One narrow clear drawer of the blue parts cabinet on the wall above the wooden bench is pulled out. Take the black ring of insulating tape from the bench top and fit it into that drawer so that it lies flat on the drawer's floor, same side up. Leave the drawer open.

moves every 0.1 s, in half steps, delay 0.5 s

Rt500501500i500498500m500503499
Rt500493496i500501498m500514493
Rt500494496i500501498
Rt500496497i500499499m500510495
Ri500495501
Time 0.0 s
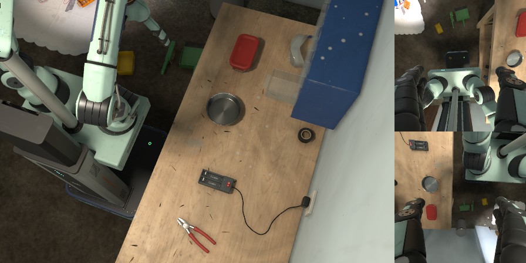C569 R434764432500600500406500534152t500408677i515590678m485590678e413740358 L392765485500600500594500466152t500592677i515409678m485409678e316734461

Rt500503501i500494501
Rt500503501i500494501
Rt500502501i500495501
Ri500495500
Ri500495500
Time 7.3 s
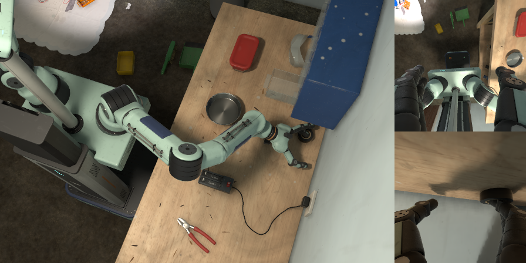C569 R580883370578560481522503598128t500438675i515573678m485604672e469794334 L392765485500600500594500466152t500592677i515409678m485409678e316734462

R443498506507500538500
R442500504507500538500
R443500506507500538500
R444502505506500538500
R442502504507500538500
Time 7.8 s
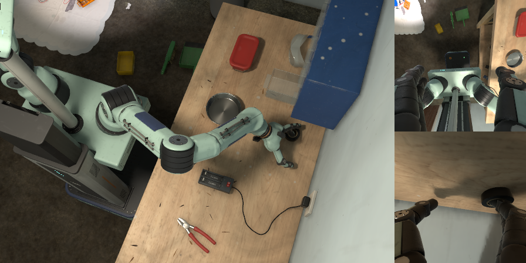C569 R565883371560579484521505598128t500438675i515573678m485604672e463781337 L392765486500600500594500466152t500592677i515409678m485409678e316734461

R440502505507500536500
R436504504507500536500
R443502506505500532500
R453502504505500526500
R463502505502500518500
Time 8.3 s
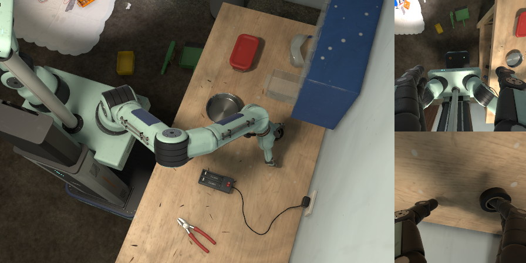C569 R547884373528595490519505598128t500438675i515573678m485604671e461776339 L392765485500600500594500466152t500592677i515409678m485409678e316734462

R475502503502500512500
R488500502
R496500499
hold
hold
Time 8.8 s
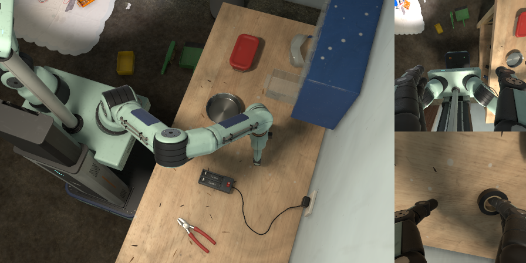C569 R534885374507600493517505598128t500438675i515573678m485604671e460775339 L392765485500600500594500466152t500592677i515409678m485409678e316734462

R502500499t500487501i500506500m500478506
R504500499t500483501
Rt500485501
Rm500488502
Ri500502500m500490502
Rt500499500i500503499m500490501
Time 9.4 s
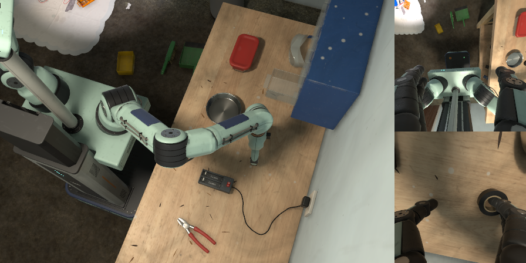C569 R533885374505600494517505598128t500438676i515573678m485604672e460775339 L392765485500600500594500466152t500592677i515409678m485409678e316734462

Rm500493501
Ri500504499
hold
Rm500499501
Rm500501500
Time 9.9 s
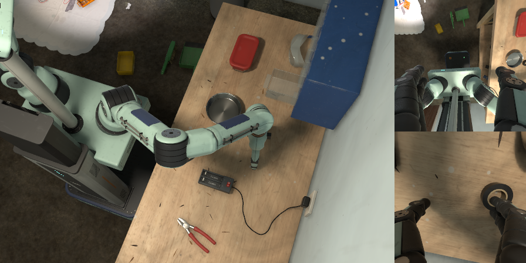C569 R533885374505600494517505598135t500420677i515577679m485579678e461776339 L392765485500600500594500466152t500592677i515409678m485409678e316734462

R500498500m500502500
R500494500m500502500e499502498
R500488500m500503500e497500499
R500474500i500499500
R496458499m500502499
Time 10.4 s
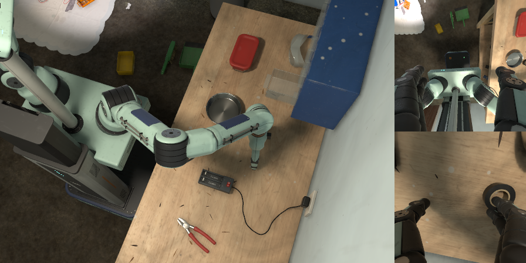C569 R533885374505600494517505598135t500420677i515580678m485574679e461776339 L392765485500600500594500466152t500592677i515409678m485409678e316734462

R487440498500504500500m500502499
R478428499500508500500i500498500
R468416499499512498500m500503499
R460410500499518498500e440442517
R456408501497520499500e439446518
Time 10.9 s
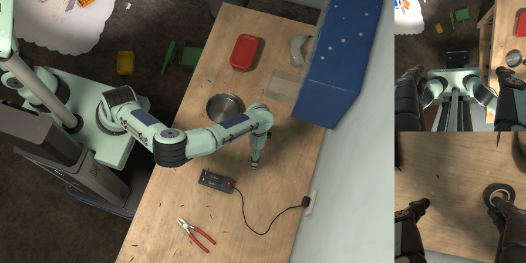C569 R533881374505600494517505598136t500420677i515580678m485577679e458773340 L392765485500600500594500466152t500592677i515409678m485409678e316734462

R456408503498522501500i500498501e440450517
R458406507500524500500m500502500e443456519
R463404509500526500500e447464517
R466404512497526499500m500502500e456470518
R469404515497526499500i500498501e462474518
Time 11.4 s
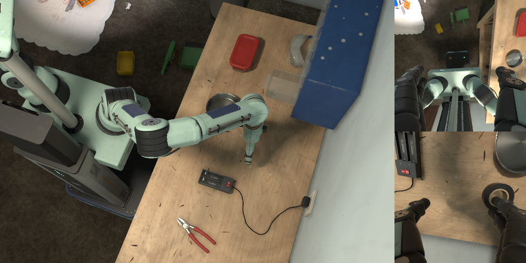C569 R526860373506600493528505596136t500420677i515579678m485578678e444758344 L392765486500600500594500466152t500592677i515409678m485409678e316734462

R473404518498526501500e470476522
R475402520498528501500e475478526
R478402523498528501500i500497500e481478528
R481402524498526501500e488478532
R488402526497526499500e498476541
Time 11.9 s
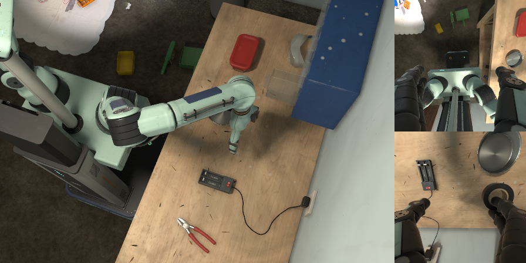C569 R515834376507599490549506587137t500420677i515579678m485579678e430749348 L392765485500600500594500466152t500592677i515409678m485409678e316733462

R502402529497528499500i500499500e508476552
R523410534498526501500e530476570
R545422537496524501500e546476585
R564448534496522499500m500501499e556482596
R574470533497520499500i500501500
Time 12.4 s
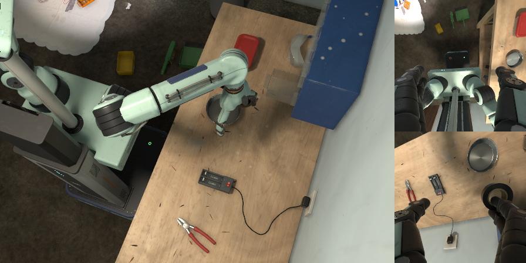C569 R509808382505599487568506573136t500420677i515577678m485579678e424743356 L392765485500600500594500466152t500592677i515409678m485409678e316734462

R574488526497516499500
R570500521497512499500
R556506514499508498500
R543506508
R526504501
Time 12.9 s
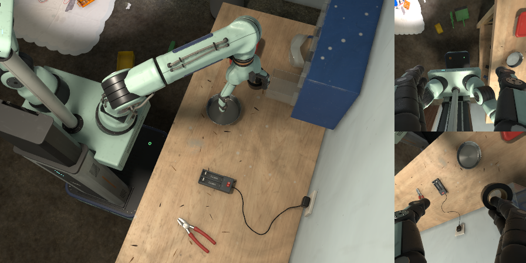C569 R521788391502599484584507554136t500420677i515577678m485579678e436738378 L392765485500600500594500466152t500592677i515409678m485409678e316734461

R513502500
R504500501m500500501
hold
Rm500499501
hold
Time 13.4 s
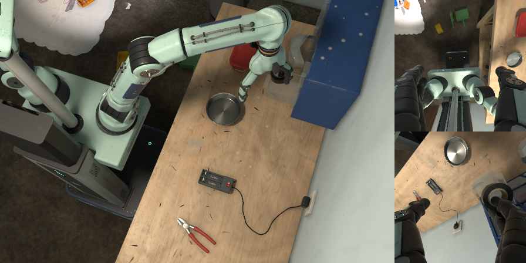C569 R534789395501598483587508549136t500420677i515578678m485579677e448740397 L392765486500600500594500466152t500592677i515409678m485409678e316734461

Rm500499500
hold
R499506498
R501516497
R503524497m500499500
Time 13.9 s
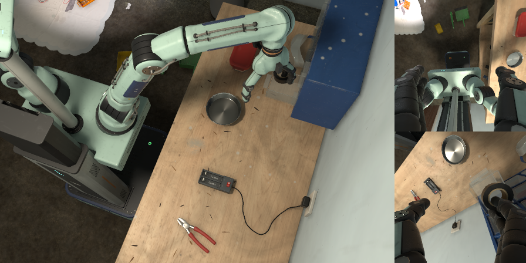C569 R535790395502598483587507549136t500420677i515578678m485579678e448740398 L392765485500600500594500466152t500592677i515409678m485409678e316734462

R505532496i500501500
R504538494
R503544497
R501546497i500501499
R502546499
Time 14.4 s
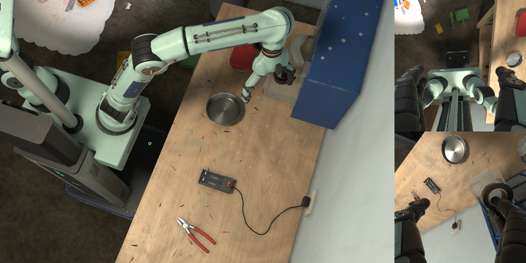C569 R536792395502598483587507549136t500420677i515578678m485579678e448740397 L392765485500600500594500466152t500592677i515409678m485409678e316734462

R502542499
R500536500
R500530500
R500522500
R500516500
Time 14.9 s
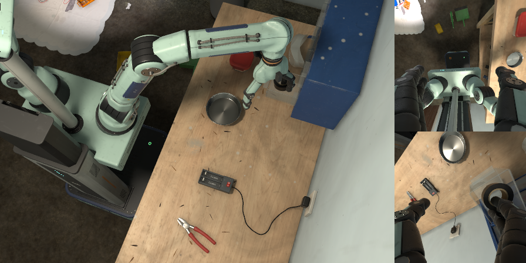C569 R537805394501598483587508549136t500420677i515578678m485578678e447740396 L392765485500600500594500466152t500592677i515409678m485409678e316734462

R500512500
R500506500
R500502500
Ri500501501
hold
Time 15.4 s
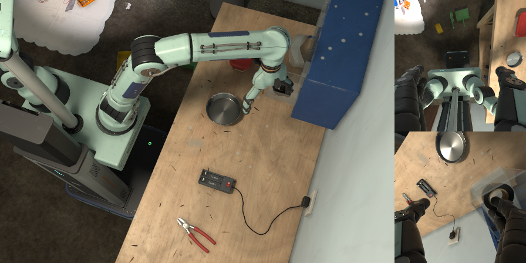C569 R537812394501598483587507549136t500420677i515579678m485578678e447740396 L392765485500600500594500466152t500592677i515409678m485409678e316734462

Rm500503500
Rm500505500
Rm500510498
Rm500513496
Rm500516494
Rm500515493
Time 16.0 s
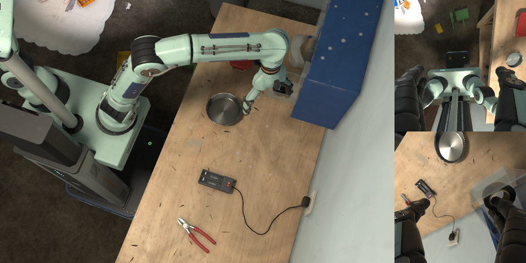C569 R537813394502599483587507549137t500420677i515579678m485579678e447740396 L392765485500600500594500466152t500592677i515409678m485409678e316734462

Rm500511495
Rm500503500
Rm500498503
Rm500498503
Rm500501500
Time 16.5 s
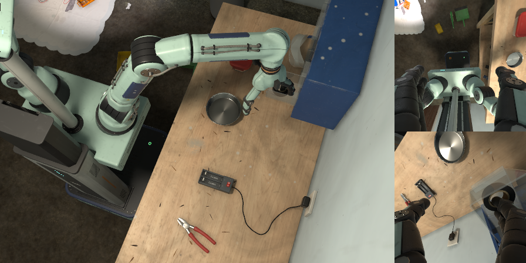C569 R537813394502599483587507549146t500420677i515580678m485597673e447740396 L392765485500600500594500466152t500592677i515409678m485409678e316734462

Rm500504498
Rm500504498
hold
R498492501
R497480503
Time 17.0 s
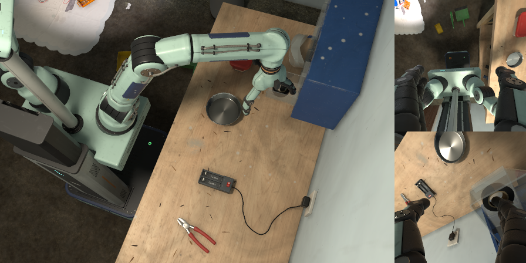C569 R537813394502598483587507549148t500420677i515580678m485601673e447740396 L392765485500600500594500466152t500592677i515409678m485409678e316734462

R496464508
R493450509
R484440514
R475432520
R463430528
R451434541
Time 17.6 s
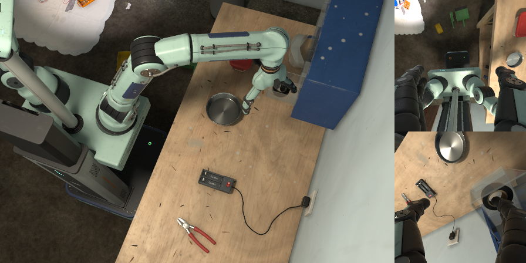C569 R536809394502599483587507549150t500420677i515580678m485604671e447740395 L392765485500600500594500466152t500592677i515409678m485409678e316734462

R439440550
R435446556
R433450556
R434452558
R439456554
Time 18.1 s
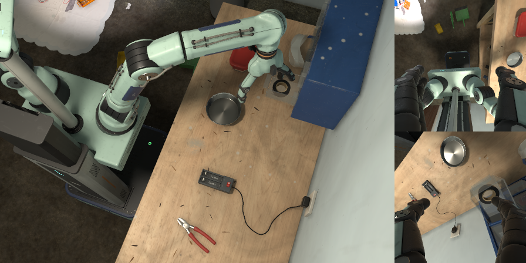C569 R530793400502599483587506549150t500420677i515580678m485604671e442738390 L392765485500600500594500466152t500592677i515409678m485409678e316734462

R447464547
R459472538
R468480529
R481488518
R492496507
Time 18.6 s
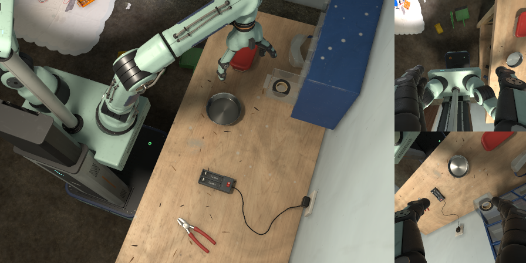C569 R513779414503599483587506549150t500420677i515580678m485604671e438737383 L392765485500600500594500466152t500592677i515409678m485409678e316734462

hold
hold
hold
hold
hold
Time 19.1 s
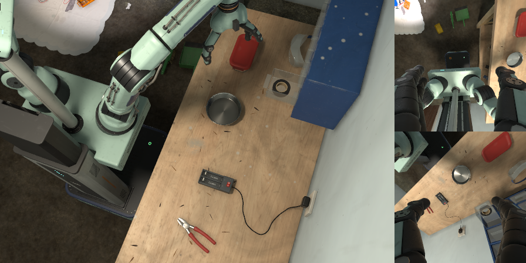C569 R505773422502598483587506549150t500420677i515580678m485604671e437737384 L392765486500600500594500466152t500592677i515409678m485409678e316734462

hold
hold
hold
hold
hold
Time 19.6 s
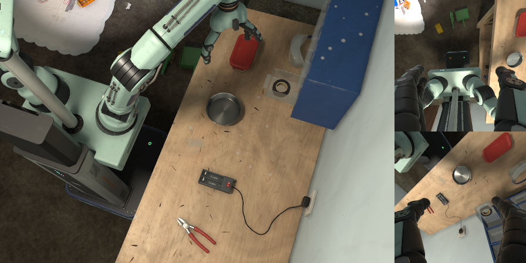C569 R505773422502598483587507549150t500420677i515580678m485604671e437737384 L392765485500600500594500466152t500592677i515409678m485409678e316734462

hold
hold
hold
hold
hold
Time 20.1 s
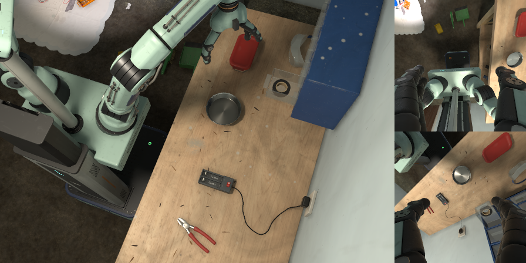C569 R505773422502599483587507549150t500420677i515580678m485604671e437737384 L392765485500600500594500466152t500592677i515409678m485409678e316734462

done
